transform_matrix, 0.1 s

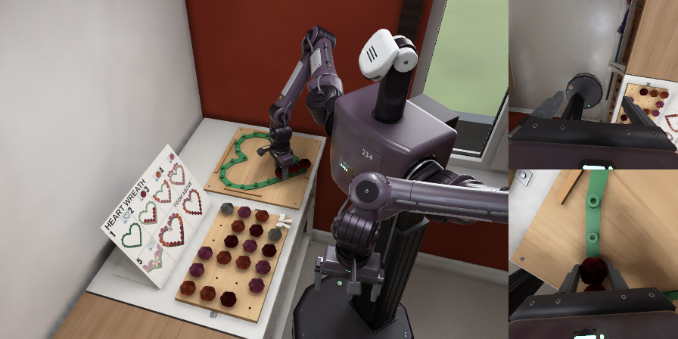R 81 -454 29, 0 0 -100, -5 -100 0, 49. L 371 258 384, 0 0 -100, 72 -70 0, 110. Base. Camera 768 614 1213, -34 -65 -67, -87 50 -4
right matrix: 0.999 -0.049 -0.002 0.081 -0.049 -0.999 -0.003 -0.454 -0.002 0.003 -1.000 0.029; gripper: 0.049
left matrix: 0.698 0.716 -0.001 0.371 0.716 -0.698 -0.004 0.258 -0.004 0.002 -1.000 0.384; gripper: 0.110
base: 0.000 0.000 0.000

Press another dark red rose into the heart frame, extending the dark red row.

right matrix: 0.999 -0.048 -0.003 0.082 -0.048 -0.999 -0.001 -0.454 -0.002 0.001 -1.000 0.028; gripper: 0.060
left matrix: 0.698 0.716 -0.001 0.371 0.716 -0.698 -0.002 0.256 -0.003 0.001 -1.000 0.385
